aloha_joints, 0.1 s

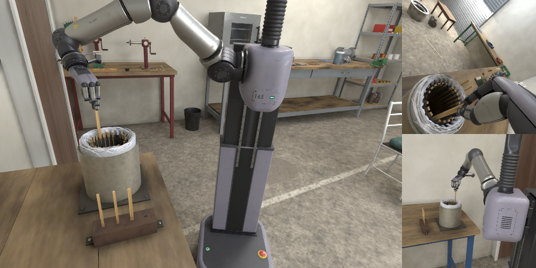R joints 150 37 -67 73 -131 92 45, 311 -525 265, 7 7 -99, 66 75 10, 0, tips 13 33 104, 14 45 106, 5 37 58, -8 33 51. Torso joints 845. Base. Camera 925 -188 498, -90 -4 -43, -7 100 6
[2.611, 0.654, -1.166, 1.275, -2.278, 1.606, 0.784, 0.00, 0.013, 0.033, 0.104, 0.014, 0.045, 0.106, 0.005, 0.037, 0.058, -0.008, 0.033, 0.051, 0.845, 0.000, 0.000, 0.000]

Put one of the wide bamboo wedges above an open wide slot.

[2.599, 0.686, -1.134, 1.290, -2.291, 1.556, 0.761, 0.00, 0.014, 0.040, 0.102, 0.015, 0.038, 0.103, 0.005, 0.037, 0.058, -0.008, 0.033, 0.051, 0.845, 0.000, 0.000, 0.000]
